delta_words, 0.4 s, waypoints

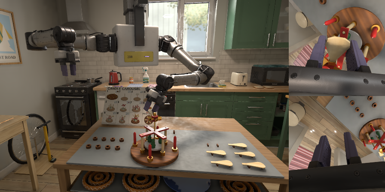R -361 73 803, 1 100 0, 67 0 74, 28. L 27 283 863, -47 87 -14, 80 49 36, 41. Base. Camera 1360, 0 23 97, 100 1 0

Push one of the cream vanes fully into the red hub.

R right 0 L right 0 open 11
